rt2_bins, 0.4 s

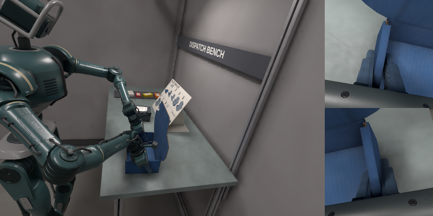R 557 -161 22, 49 0 -87, 5 -100 2, 9. L 551 76 37, 50 2 -86, 3 -100 -1, 15. Base. Camera 442 -797 648, 19 89 -41, 98 -14 14

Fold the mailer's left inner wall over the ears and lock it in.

0 128 128 128 128 128 128 255 128 130 128 130 129 128 255 128 128 128
